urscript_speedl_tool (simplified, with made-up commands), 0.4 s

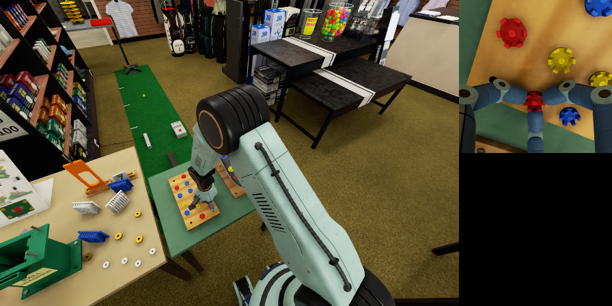R -99 757 353, 1 100 -1, -47 1 88, 19, tips 0 -19 132, 15 8 131, -15 8 132. Base. Camera 773, 0 76 66, 100 0 0

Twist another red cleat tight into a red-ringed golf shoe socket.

speedl(in_tool([0.000, 0.000, -0.034, 0.00, 0.00, -0.13]), a=5)
rq_move(248)
set_thumb([0.000, 0.000, 0.000])
set_index([0.000, 0.000, 0.000])
set_middle([0.000, 0.000, 0.000])
set_base([0.000, 0.000, 0.000])
